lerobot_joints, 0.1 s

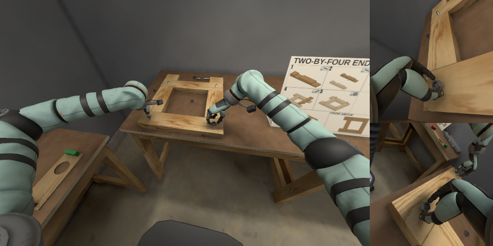R joints 77 29 -43 67 126 -101 -28, 560 -24 57, 0 0 -100, -25 97 0, 15, tips 12 20 105, 13 58 105, 6 36 62. L joints 71 71 -60 110 81 -101 119, 562 288 56, 1 -2 -100, -86 -50 1, 15, tips 13 -20 105, 13 -59 106, 6 -37 62. Torso joints 203. Base. Camera 171 18 462, 66 15 -74, 19 -98 -3
{"right_j1.pos": 77.0, "right_j2.pos": 29.0, "right_j3.pos": -43.1, "right_j4.pos": 66.6, "right_j5.pos": 126.1, "right_j6.pos": -101.5, "right_j7.pos": -27.6, "right_grip.pos": 18, "right_thumb_x.pos": 12.2, "right_thumb_y.pos": 19.8, "right_thumb_z.pos": 104.8, "right_index_x.pos": 13.1, "right_index_y.pos": 57.9, "right_index_z.pos": 104.9, "right_middle_x.pos": 5.6, "right_middle_y.pos": 36.0, "right_middle_z.pos": 62.3, "left_j1.pos": 71.3, "left_j2.pos": 70.7, "left_j3.pos": -60.1, "left_j4.pos": 109.9, "left_j5.pos": 81.1, "left_j6.pos": -101.2, "left_j7.pos": 119.2, "left_grip.pos": 18, "left_thumb_x.pos": 13.0, "left_thumb_y.pos": -20.4, "left_thumb_z.pos": 104.8, "left_index_x.pos": 13.0, "left_index_y.pos": -58.7, "left_index_z.pos": 105.8, "left_middle_x.pos": 5.6, "left_middle_y.pos": -36.6, "left_middle_z.pos": 62.0, "t1.pos": 202.6, "forward.pos": 0.0, "left.pos": 0.0, "turn_left.pos": 0.0}

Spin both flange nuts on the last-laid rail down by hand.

{"right_j1.pos": 78.3, "right_j2.pos": 27.5, "right_j3.pos": -43.3, "right_j4.pos": 63.0, "right_j5.pos": 129.6, "right_j6.pos": -105.7, "right_j7.pos": -31.7, "right_grip.pos": 19, "right_thumb_x.pos": 11.9, "right_thumb_y.pos": 19.5, "right_thumb_z.pos": 104.7, "right_index_x.pos": 13.1, "right_index_y.pos": 57.0, "right_index_z.pos": 104.9, "right_middle_x.pos": 5.5, "right_middle_y.pos": 36.6, "right_middle_z.pos": 61.7, "left_j1.pos": 73.3, "left_j2.pos": 68.9, "left_j3.pos": -61.8, "left_j4.pos": 108.9, "left_j5.pos": 83.8, "left_j6.pos": -107.6, "left_j7.pos": 127.2, "left_grip.pos": 18, "left_thumb_x.pos": 13.4, "left_thumb_y.pos": -20.3, "left_thumb_z.pos": 104.8, "left_index_x.pos": 13.0, "left_index_y.pos": -58.6, "left_index_z.pos": 105.8, "left_middle_x.pos": 5.6, "left_middle_y.pos": -36.7, "left_middle_z.pos": 62.1, "t1.pos": 202.6, "forward.pos": 0.0, "left.pos": 0.0, "turn_left.pos": 0.0}
